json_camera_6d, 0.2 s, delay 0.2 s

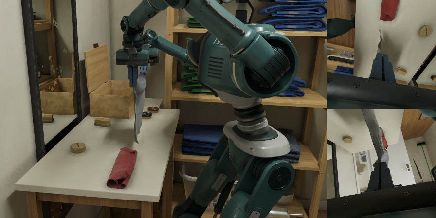R -85 -157 1422, -10 81 -58, 99 5 -10, 2. L -109 -92 1221, -1 92 40, -99 -6 10, 2. Base. Camera 542, 2 -95 -30
{"right": {"position": [-0.085, -0.157, 1.422], "rotation": [0.055, 0.591, 0.805, 0.994, 0.047, -0.102], "gripper": 0.002}, "left": {"position": [-0.109, -0.092, 1.221], "rotation": [-0.116, 0.393, -0.912, -0.993, -0.056, 0.102], "gripper": 0.002}, "base": [0.000, 0.000, 0.000]}

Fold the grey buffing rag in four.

{"right": {"position": [-0.085, -0.157, 1.422], "rotation": [0.056, 0.591, 0.805, 0.994, 0.046, -0.103], "gripper": 0.000}, "left": {"position": [-0.109, -0.093, 1.221], "rotation": [-0.117, 0.393, -0.912, -0.993, -0.056, 0.103], "gripper": 0.000}, "base": [0.000, 0.000, 0.000]}
